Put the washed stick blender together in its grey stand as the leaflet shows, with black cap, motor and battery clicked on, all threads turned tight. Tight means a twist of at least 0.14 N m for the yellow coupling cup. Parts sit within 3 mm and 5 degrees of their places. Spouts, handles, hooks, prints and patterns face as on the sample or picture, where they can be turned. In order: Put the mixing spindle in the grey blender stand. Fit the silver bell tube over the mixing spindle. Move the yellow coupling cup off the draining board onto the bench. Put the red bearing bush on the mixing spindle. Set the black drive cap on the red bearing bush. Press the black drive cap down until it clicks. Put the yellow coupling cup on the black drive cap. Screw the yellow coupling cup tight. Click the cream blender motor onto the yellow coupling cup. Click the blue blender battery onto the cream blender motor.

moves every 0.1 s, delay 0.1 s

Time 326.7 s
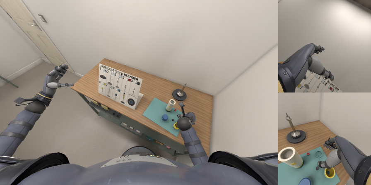C555 R580670316494589545599500514062t515508624i521585625m504586625r488586622l472588609e573627214 L402594345590494544542543420096t515512623i521394624m504394625r487393622l472396602e376598228

R484509458500501500500e508483468
R488511469e506487478
R492513481e499493487
R495513492e497499496
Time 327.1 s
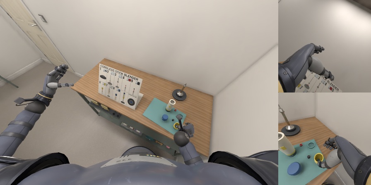C555 R574674300494589545599500513062t515508624i521585625m504586625r488586622l472588609e574621199 L402594345590494544542543420096t515512623i521394624m504394625r487393622l472396602e376598229

R497511500e498502503
R499506503
hold
hold
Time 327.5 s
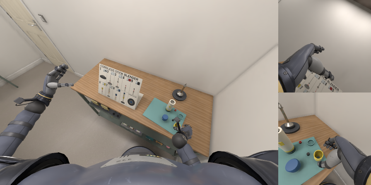C555 R573678299494589545599500513062t515508624i521585625m504586625r488586622l472588609e573620198 L402594345590494544542543420096t515512623i521394624m504394625r487393622l472396602e376598228

hold
R500500500500501500500
hold
hold
